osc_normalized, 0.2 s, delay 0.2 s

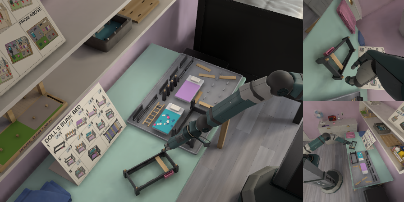R 432 -619 132, -20 -37 -91, 87 -50 2, 16, tips 16 25 124, 16 69 126, 6 43 74. Base. Camera 1255 -193 1508, -55 -36 -75, -54 84 -1

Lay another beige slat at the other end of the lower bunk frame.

[0.000, 0.000, 0.000, 0.000, 0.000, 0.000, 0.65, 0.000, 0.000, 0.000, 0.000, 0.000, 0.000, 0.000, 0.000, 0.000, -0.351, -0.004, 0.042]
